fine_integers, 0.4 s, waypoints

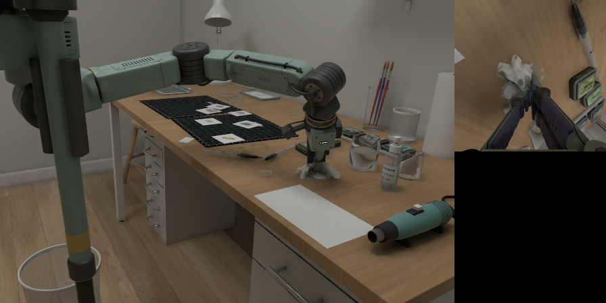R 447 -585 760, 46 -3 -89, 86 29 43, 2. Camera -454 -579 1101, 91 23 -34, 25 -97 4
44711,-58487,76039,16279,21798,3588,192

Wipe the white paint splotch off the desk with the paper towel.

45564,-59402,76042,16112,21592,3947,485
